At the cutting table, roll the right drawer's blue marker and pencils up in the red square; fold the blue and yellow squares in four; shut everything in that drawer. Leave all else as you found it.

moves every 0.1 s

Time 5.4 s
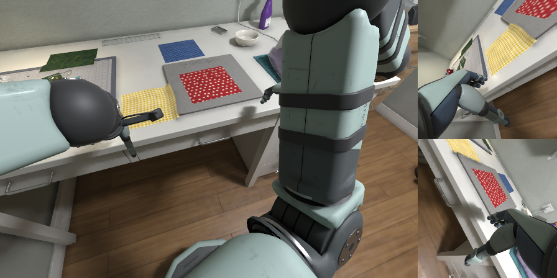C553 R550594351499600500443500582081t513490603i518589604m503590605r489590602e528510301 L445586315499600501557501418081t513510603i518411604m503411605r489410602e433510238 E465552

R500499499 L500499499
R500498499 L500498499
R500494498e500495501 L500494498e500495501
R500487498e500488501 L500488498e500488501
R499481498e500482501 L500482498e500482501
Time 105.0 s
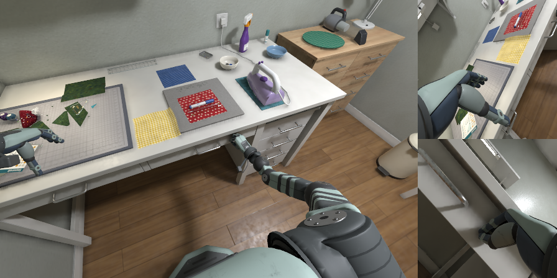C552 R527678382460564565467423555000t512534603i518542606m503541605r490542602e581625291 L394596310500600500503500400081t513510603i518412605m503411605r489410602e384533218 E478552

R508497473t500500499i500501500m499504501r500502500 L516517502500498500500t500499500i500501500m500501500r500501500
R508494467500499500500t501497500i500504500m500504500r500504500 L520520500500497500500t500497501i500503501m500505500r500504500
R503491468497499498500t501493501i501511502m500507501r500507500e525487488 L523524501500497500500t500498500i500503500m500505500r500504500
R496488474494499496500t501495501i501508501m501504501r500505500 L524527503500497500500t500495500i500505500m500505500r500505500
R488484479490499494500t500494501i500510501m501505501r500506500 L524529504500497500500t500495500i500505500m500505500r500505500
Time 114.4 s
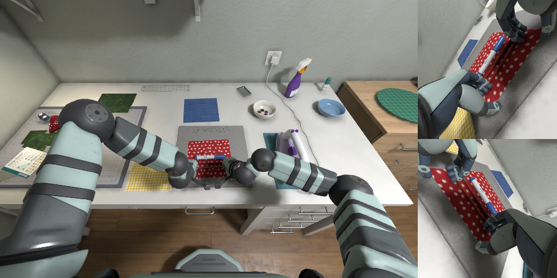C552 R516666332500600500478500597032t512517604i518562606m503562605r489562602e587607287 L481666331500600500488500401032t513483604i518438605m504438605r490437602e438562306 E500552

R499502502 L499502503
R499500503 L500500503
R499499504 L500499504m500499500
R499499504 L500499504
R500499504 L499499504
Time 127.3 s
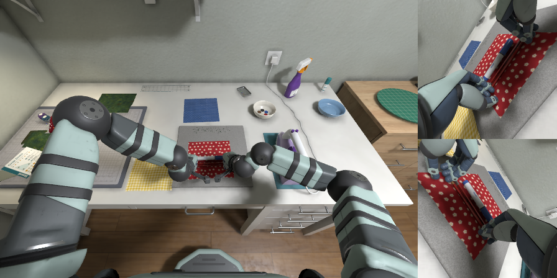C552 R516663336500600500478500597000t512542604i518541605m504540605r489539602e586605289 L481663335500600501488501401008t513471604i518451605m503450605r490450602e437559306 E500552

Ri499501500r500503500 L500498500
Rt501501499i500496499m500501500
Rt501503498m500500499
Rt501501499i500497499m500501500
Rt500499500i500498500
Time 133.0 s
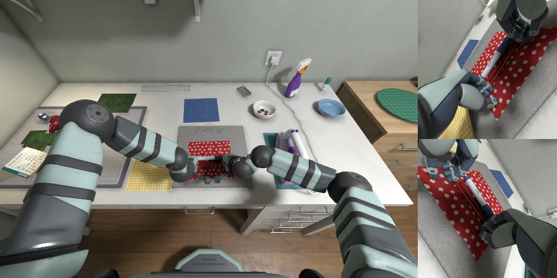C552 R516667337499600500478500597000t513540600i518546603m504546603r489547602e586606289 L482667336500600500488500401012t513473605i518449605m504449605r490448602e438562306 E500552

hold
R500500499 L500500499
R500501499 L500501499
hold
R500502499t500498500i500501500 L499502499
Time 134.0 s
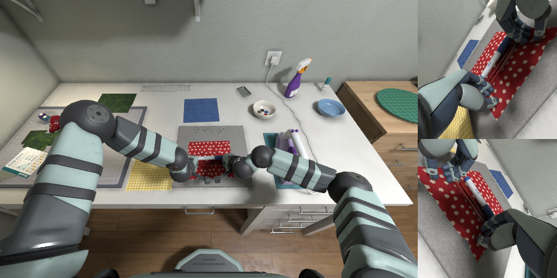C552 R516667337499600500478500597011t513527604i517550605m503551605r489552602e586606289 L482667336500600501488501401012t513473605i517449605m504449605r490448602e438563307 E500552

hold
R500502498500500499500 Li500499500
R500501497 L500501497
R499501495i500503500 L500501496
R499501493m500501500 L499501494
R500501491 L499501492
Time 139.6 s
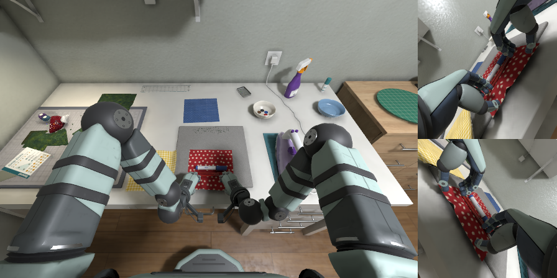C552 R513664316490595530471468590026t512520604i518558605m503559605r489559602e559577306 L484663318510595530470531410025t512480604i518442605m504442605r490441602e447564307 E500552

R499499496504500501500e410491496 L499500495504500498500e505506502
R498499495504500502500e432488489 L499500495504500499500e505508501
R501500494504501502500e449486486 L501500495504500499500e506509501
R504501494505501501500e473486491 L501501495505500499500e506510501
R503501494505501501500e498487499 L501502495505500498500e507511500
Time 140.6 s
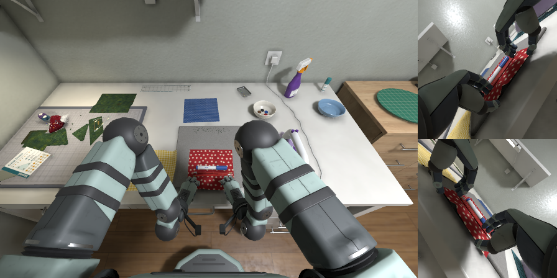C552 R514665314484586548473449582026t512520604i518558605m503559605r489559602e523573301 L484665314516586548472550418025t512480604i518442605m504442605r490441602e453576307 E500552

R501506497506501502500e502519500 L500507497507499498500
R501505497505500501500e502514500 L500505498505500498500
R500503498e503506501
L500500499
hold
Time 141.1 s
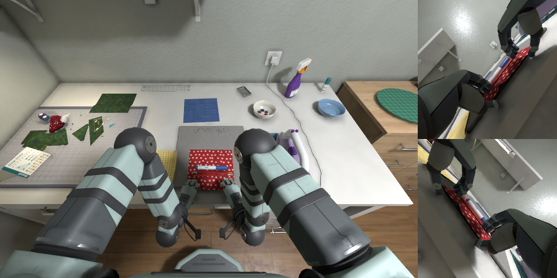C552 R514667313483582554474443578026t512520604i518558605m503559605r489559602e523578301 L484667314518582554474557422025t512480604i518442605m504442605r490441602e455582306 E500552

hold
R500499500499501500500i500501500r500501500 L500500500498499501500t500501500i500499500m500499500
R501499501497502500500t501499500i500502500m500501500r500502500 L500499501497499501500i500498500m500498500r500499500
R501499501495502499500e517490507 L500499503495498501500
R501499502494502498500t500498500m500502500 L501499504494497502500t500502500i500498500m500498500r500498500
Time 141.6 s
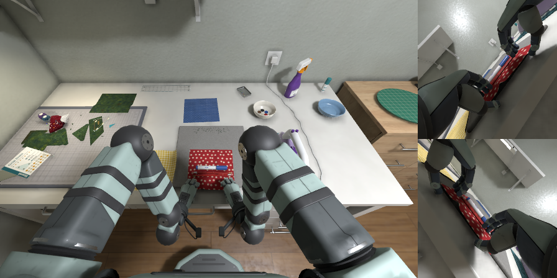C552 R514667314485585551476447581027t513520604i518560605m503559605r489560602e527576303 L484667314516585551475553419027t512480604i518440605m504440605r490440602e453580307 E500552

R501499503493503498500i500501500r500501500 L500499504493497503500
R500500503492504498500t500498500i500501500r500501500 L500499504493497502500t500503500i500498500m500498500r500498500
R500500503492504498500i500502500m500501500r500502500 L501499504492497502500
R501499503492503498500t500498500m500501500 L502499504492497502500r500498500
R500499503492503498500m500502500 L501499504492497502500m500499500
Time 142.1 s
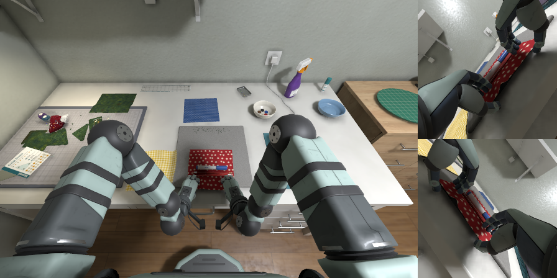C552 R515667315491592539479460589031t513517604i518562605m503561605r489562603e545572307 L484667317510591540478541411032t512483604i518438605m504438605r489438602e441577307 E500552

R500499504492503499500 L500499504492497502500
R500501504492502499500 L501500504492498502500
R501501504493500499500 L501500504493500502500
R501501503495499499500 L501500503495500501500
R501500502496500499500 L500500502496500500500
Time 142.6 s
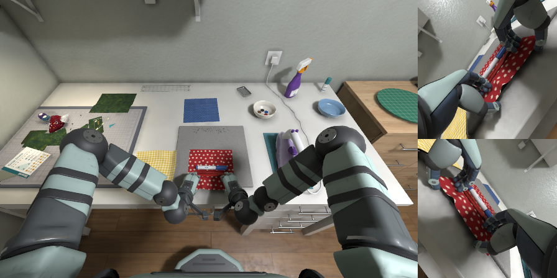C552 R514668317494596527481472594033t512517604i518562605m503563605r489563603e572580303 L484668319505596527480528406033t512483604i518438605m503437605r489437602e426582305 E500552

R501500501
hold
hold
hold
hold
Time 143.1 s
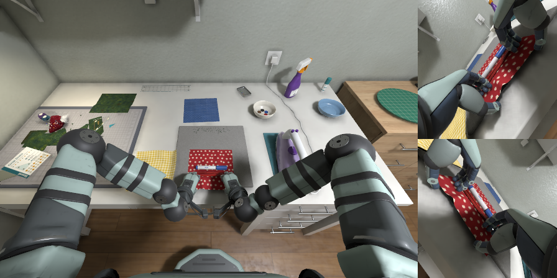C552 R514668318494597525481474595033t512517604i518562605m503563605r489563603e578583301 L484668319505597525480526406033t512483604i518438605m503437605r489437602e425581305 E500552

R500500499 L501500499
R500501499
L500501499
R500501499
R500501499 L500501500
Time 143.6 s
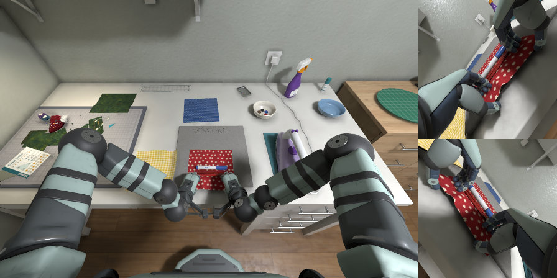C552 R514668318494597525481474595033t512517604i518562605m503563605r489563603e577583301 L484668319505597525480526406033t512483604i518438605m504437605r489437602e426581305 E500552

R500501500
Lm500500501
Lt501501500
hold
Rt500499500
Rt500502500i500498500m500498500r500497500 Lt500499500i500501500m500501500r500502500
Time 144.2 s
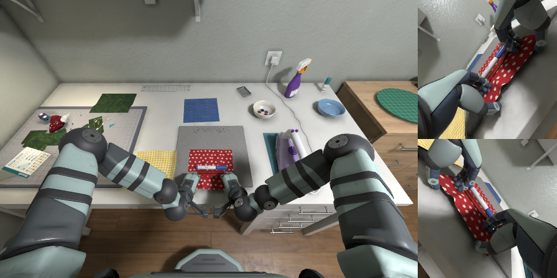C552 R514668318494597525481474595033t512516604i518562605m503563605r489563603e577583302 L484668320506596526480526406033t513484604i518438605m504438605r489437602e426581305 E500552

R500501499t500505500i500495500m500495500r500494500 L500501498t500496500i500504500m500504500r500506500
L500500498
Rt500504500i500495500m500495500r500494500 Lt500496500i500504500m500504500r500506500
Rt500504500i500494500m500495500r500494500 Lt500496500i500504500m500505500r500506500
Rm500494500r500494500 Li500504500r500506500
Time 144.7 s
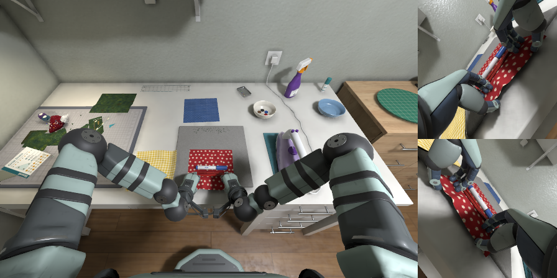C552 R514668319494596526481474595024t513522604i518557606m503559606r489554603e577582302 L484668320505596526480526406025t513479604i518443605m504440606r489446603e426581305 E500552

Rt500504500i499493499r500494500 Lt500496500i500504500m500503500r500506500
Rt500504500i499492499m500494499r500494500 L500502498t500496500i500505500m500500499r500506500
Rm500499499r500494500 Lt500496500i500505500r500506500
Rt500504500i500494499r500494499 L499501497t500496500i500506500r500506500
R501502497t500504500i500498499m500501500r500494499 Lt500496500i500501499r500506500
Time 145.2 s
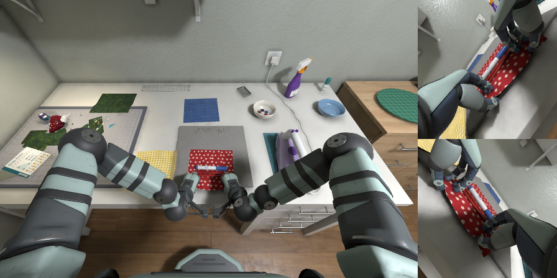C552 R514668319494596526481473595017t513526604i518554606m503557605r489546603e576582302 L484668320506596526480527406019t513474604i518445606m504440605r489454603e426581305 E500552

Rt500504500r500494500 L500502498t500496500r500506499
Rt500505500r500495500 Lt500496500r500507499
Rt500506500r500498500 Lt500499500m500499500r500500499
Rt500507500r501500499 L499502498t500494498i499504499m500501500r501493499
Rt500508499 L499502498t500494498m500502500
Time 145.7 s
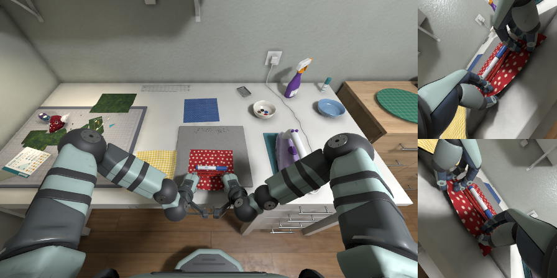C552 R514668318494596526481474595013t513529606i518552605m503557605r489543603e577583302 L484668320505596526480526406015t513471604i518447605m504440605r489454602e426581305 E500552

R500502499t500505499m500499500r501505499 L500500499
R500501499t502519492i500491497m500494498
Rt504531484i499483494m500490497 L500501499
R500501500t505537477i499478491m501489496r500501500 Lt500496499i500503500r500501500
Rt504529483i499483493m501494498r500497499
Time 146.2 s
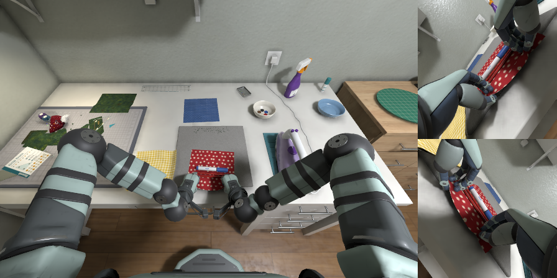C552 R514668318494597525481474595000t513538603i517549604m503550603r490548602e577583302 L484668320506596526480526406010t513468603i517447605m504442605r490449602e426581305 E500552

Rt504528483r500496498
R500501502i499484493m500496498 Li500504499m500501500
R501501501t505529482i501483493 Lt500497499i500505499r500501500
Rt506530481i502482492m500495498r501499500 Lt500496499
R502500501t506531480 L500501498t501495498i500506498m500501499
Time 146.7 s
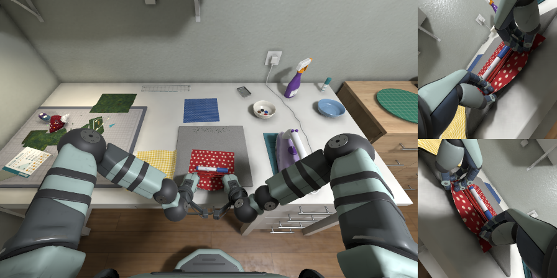C552 R514668318494597525481474595000t513539603i517549604m504549603r490544600e577583302 L484668320506596526480526406007t513465603i517448605m504443605r490450602e426581305 E500552

Rt505531479i500481491 Lt501494498i500507498m500502500r500501500
R500501500m500495498r500499500 Lt501494498
Rt505531479 L499501498t501494498i500506498m500502500
R500500500t505529481 Lt501493497i500506498r500501499
Rr500499500 Lt501492497i500507498m500502500r500502499
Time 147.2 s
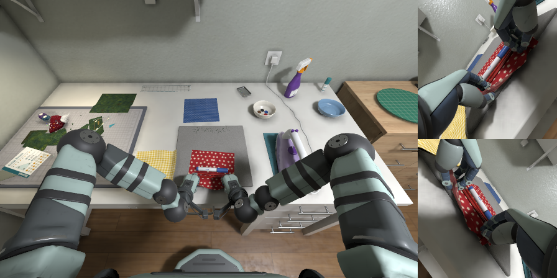C552 R514668317494597525481474595000t512543601i518548604m503550603r490543600e577582302 L484668319506597526480526406002t514462602i518451604m504445604r490452602e425582305 E500552

R500500499m500493497 L500501498t501491496i499508497m500502499
R500501499 Lt501490495i499509497
Rt505524484i499482492m500494498r500501500 Lt501489495i499510497m500502499
R500500499t504517490i499487495m501496499r499502501 L499500498t502488495
Rt504516491m501497499 L499501498500500501500t502487494i500511496m500502500r500501500
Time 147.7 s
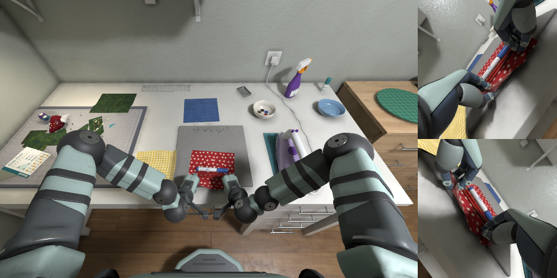C552 R514668317494597525481474595000t511544601i517549605m503550604r490543601e577582302 L484668319506597526480526406000t513460601i517450605m504448603r490453601e425582305 E500552

R501501498t505519489i501485494m501496499r499500500 L499501498t502490496i500510496m500501500
R500501498t504518489i499486494 Lt502490495i499511496
Rt503513493i499489496m500497499r500501500 Lt502489495i499512496m500501500
R500501499t504516491i499487495m500496499r501501500 Lt503489495r500501500
Rt504519488i499485493m501495498r501500500 Lt503488494i499514495m500502500
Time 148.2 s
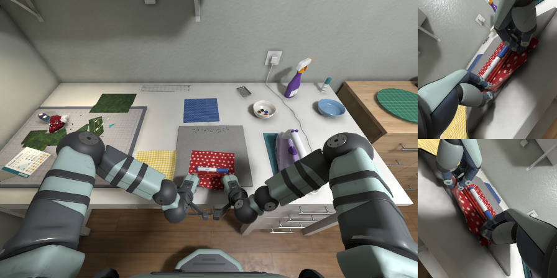C552 R514668317494597525481474595000t512543601i518548605m503550604r489544601e576582302 L484668319505596526480526406000t512458601i518451605m504449604r490454601e424583304 E500552

Rt505523485i499483492m501494497r501498499 Lt503487493i499515494
Rt506526483i499481491m501493497 Lt503486493i498515494m500503499r500501500
Rt507527481i500480490 Lt504485492i498516493r500502500
Lt504485492m500504498
Lt504484491i499517493r500502499
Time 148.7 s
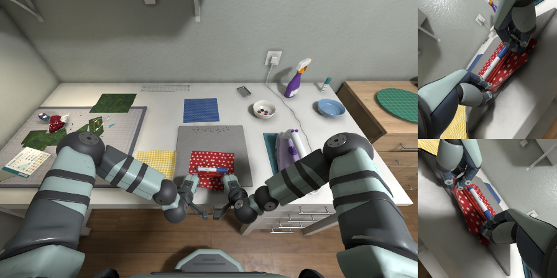C552 R514668317494597525481474595000t512544601i519547605m504551604r490542600e576582302 L483668319505596526480526406000t511457600i518451605m504449604r490456601e424583304 E500552

Lt505483490
Lt504482489i497518492m500505498r500502499
Rm500492497 Lt503481489
Lt503481488m500505498
Lt503480487i493516492
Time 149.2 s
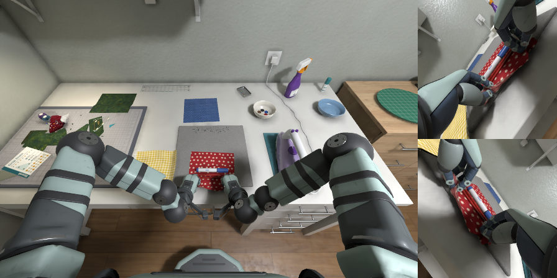C552 R514668317494597525481474595000t512544601i519547605m504551604r490542600e577582302 L483668319505596526480526406000t514455600i523454605m503450603r490458600e424583304 E500552

Lt503479487i493517492m501506498
Lt503479486i493518492r500501500
Lt504481487m501506498
Lt504480485i494519490m500507497
Lt505479485i495520489r501502500
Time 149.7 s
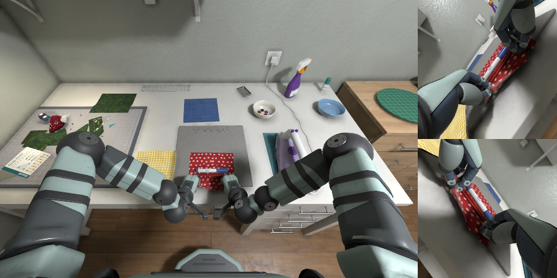C552 R514668317494597525481474595000t512544601i520547605m504551604r490542600e576582302 L484667319505597526480526406000t512452599i520454605m503451603r490459600e424583304 E500552

Li495521489
hold
hold
hold
hold
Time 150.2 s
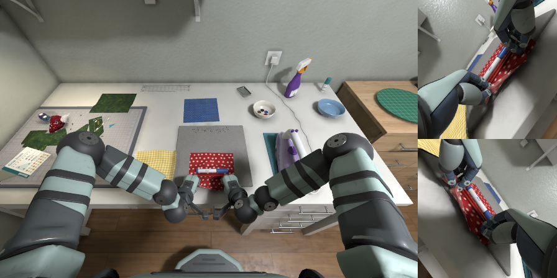C552 R514668317494597525481474595000t512544601i520547605m504551604r490542600e576582302 L484667319505597526480526406000t512452599i520454605m502451603r491460600e424583304 E500552

R500500499 L499500499
R500498499 L499499500r500499500
R500496500 L499496500
R501494501 L499493501r499500500
R501492501t504521487i497485493m500494497 L500492501t505485491i497517492m501505499
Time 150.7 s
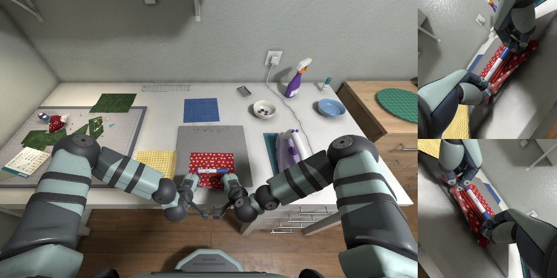C552 R514666317494597525481474595000t512544601i520547605m504551604r490542600e579583300 L484666319505597525480526406000t512452599i520454605m502451603r490460600e422584303 E500552

R500491501 L500492502t503491495i497513494m501503499r500499500
R500492502t505524484i497483492m500493497 L500492503t504488493i497515493m501504499r500499501
R501494503t506526481i498481490m500491496 L499493503t505485491i498518492m502506498
Lt505482488i497519490m502508497r500501500
Rt505524484i497483492m500492497 Lt504488493i496515493m501506498r500501500
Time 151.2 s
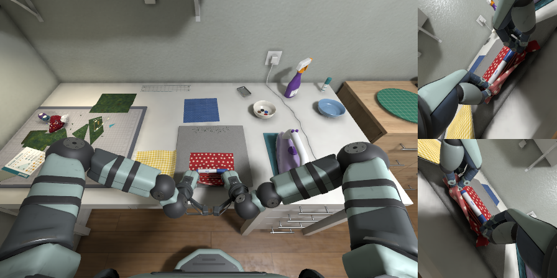C552 R514663319494597525481474595000t512545601i519548605m503551604r490542600e585586297 L484663320505597525480526406000t511452599i519454605m503449604r490459601e418585301 E500552

Rt506525483i498482491 L500499499r500500499
Rt506526481i498481490m501491496 Lt505485490i497518491m501507497r500499500
Lt505482487i496520490m501508496r500500499
Lt506479485i495521489m501510496r500502499
hold
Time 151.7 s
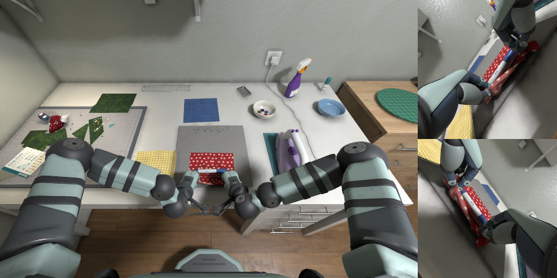C552 R514663319494597525481474595000t511545601i518548605m503551604r490542600e585585297 L484663320505597525480526406000t511452599i519454605m503449605r490460600e418586301 E500552

hold
hold
Li496522488
hold
hold
